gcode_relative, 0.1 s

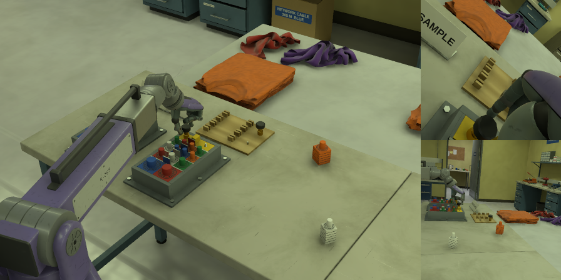R 605 426 98, 0 0 -100, 93 37 0, 16, tips 15 23 122, 15 72 123, 6 36 85, -9 31 77, -18 32 68. Base. Camera -58 -935 1115, 39 72 -58, 87 -50 -3

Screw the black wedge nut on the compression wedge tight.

G91 G1 X0.0 Y0.0 Z0.0 A0.0 B0.0 C0.0 S9.6
M100 (thumb) 1.0 4.0 0.0
M100 (index) 1.0 -2.6 0.0
